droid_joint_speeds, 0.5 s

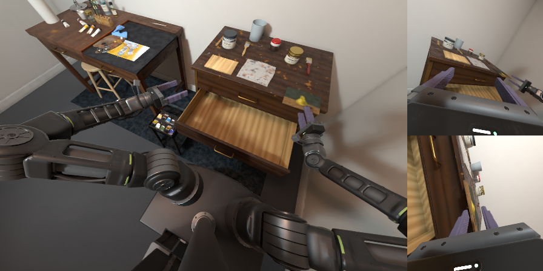R joints 75 44 57 132 -41 -43 55, 611 -228 880, 96 29 -6, 6 2 100, 35. L joints -41 -38 -92 131 53 49 56, 430 360 939, 85 -52 -7, -49 -84 24, 110. Torso joints 429. Camera 27 29 1418, 41 21 -89, 45 -89 0

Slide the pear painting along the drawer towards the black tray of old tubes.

[-0.55, 0.34, -0.17, -0.18, 0.71, -0.66, -0.61, 0.68, 0.00, 0.00, 0.00, 0.00, 0.00, 0.00, 0.00, 0.00, 0.000]
